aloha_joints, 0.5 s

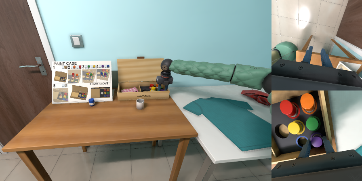R joints 105 58 -104 96 90 -81 47, 846 -411 852, 17 -3 -98, -16 -99 0, 40. L joints 103 70 -87 96 95 -104 -75, 741 563 963, 0 1 -100, 98 -19 0, 29. Torso joints 456. Base. Camera 150 -21 1245, 86 -22 -45, -24 -97 0
[1.790, 1.230, -1.526, 1.669, 1.661, -1.812, -1.314, 0.26, 1.825, 1.006, -1.810, 1.677, 1.570, -1.406, 0.826, 0.36, 0.456, 0.000, 0.000, 0.000]

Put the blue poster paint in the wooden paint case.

[1.792, 1.229, -1.525, 1.668, 1.662, -1.813, -1.314, 0.26, 1.883, 0.979, -1.803, 1.682, 1.610, -1.458, 0.851, 0.39, 0.455, 0.000, 0.000, 0.000]
